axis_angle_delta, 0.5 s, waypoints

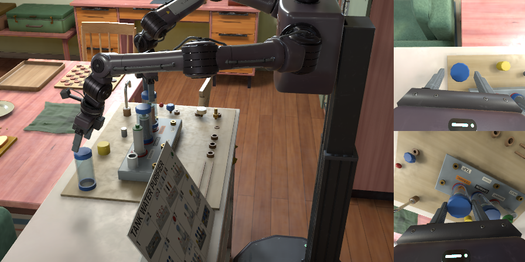R 593 -37 195, 0 0 -100, -50 87 0, 57. L 726 307 183, 37 -4 -93, -10 -99 1, 72. Base. Camera 179 1505 922, 13 -86 -49, -99 -15 0

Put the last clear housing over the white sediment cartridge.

right position: -0.1 -0.2 0.0; gripper: 5.3
left position: 0.0 -0.3 -0.2; rotation: -0.05 -0.69 0.72 0.3
base: 0.0 0.0 0.0
